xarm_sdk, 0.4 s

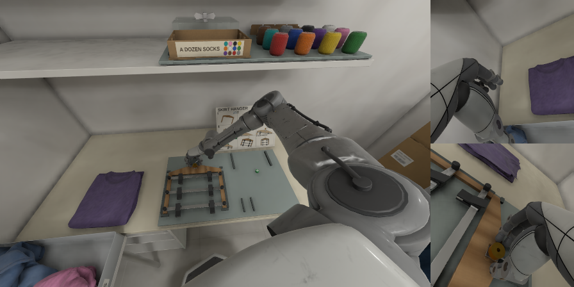R 650 -181 805, 1 0 -100, 48 88 0, 36, tips 14 24 134, 26 76 135, 7 77 135, -11 43 71. L 496 450 1171, 0 0 -100, -100 0 0, 104, tips 9 10 133, 25 -112 135, 6 -113 135, -11 -113 131. Base. Head -29 46. Camera 126 -37 1535, 61 -33 -72, -48 -88 0
right.set_servo_cartesian([649.9, -181.1, 804.7, 179.8, 0.2, 151.3])
right.set_gripper_position(296)
right.move_thumb(14.3, 24.5, 134.1)
right.move_index(26.1, 76.4, 135.1)
right.move_middle(6.5, 77.2, 135.4)
right.move_ring(-10.7, 43.5, 70.9)
left.set_servo_cartesian([495.8, 449.8, 1171.3, 179.9, 0.0, -90.0])
left.set_gripper_position(850)
left.move_thumb(8.8, 9.9, 133.1)
left.move_index(24.9, -112.5, 134.8)
left.move_middle(6.5, -112.6, 135.3)
left.move_ring(-11.4, -113.3, 131.3)
base.move(0.0, 0.0, 0.0)
head.move(-28.6, 45.7)

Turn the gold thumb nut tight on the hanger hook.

right.set_servo_cartesian([647.9, -178.7, 806.3, 180.3, 0.3, 164.0])
right.set_gripper_position(295)
right.move_thumb(14.3, 23.7, 133.3)
right.move_ring(-10.3, 43.1, 71.0)
left.set_servo_cartesian([495.4, 449.7, 1171.4, 179.9, -0.1, -90.0])
